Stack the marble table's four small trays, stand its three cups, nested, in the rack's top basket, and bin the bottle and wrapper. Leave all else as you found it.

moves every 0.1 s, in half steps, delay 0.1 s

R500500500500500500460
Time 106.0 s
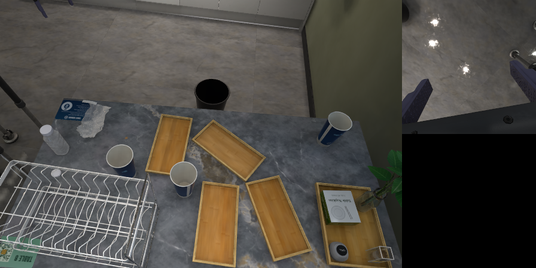C557 R354669511507600500429505430110e271625553

R501502489497500499460
R503506472495502498460
R505512446492504494460
R506516424489506491460
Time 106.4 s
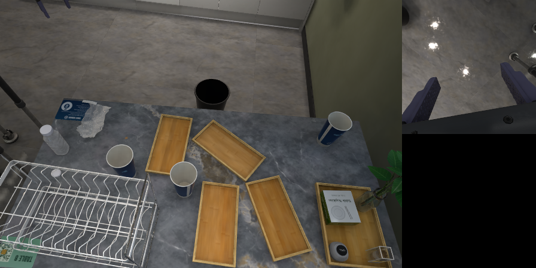C557 R354670507508600498428504431079e272626553

R507520404485506488460
R509522391482506489460
R508522383481508488460
R508522381481508488500
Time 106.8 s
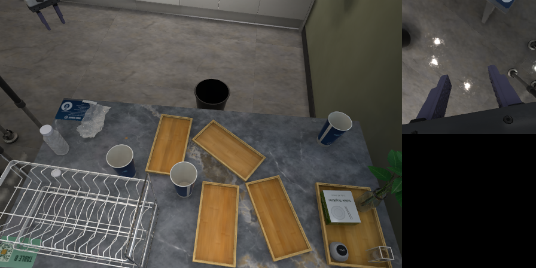C557 R356674488515598486425502433046e278630554

R508522381481508488500
R508524383478508486500
R508524383478508486500
R508522383478508486500
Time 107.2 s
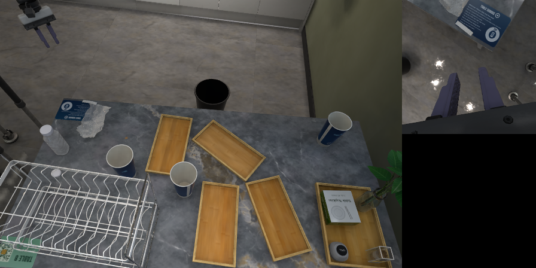C557 R357679463523593472422501438027e289634552

R508520383481508488500
R508520383481508488500
R508522383480508486500
R508522383480508486500
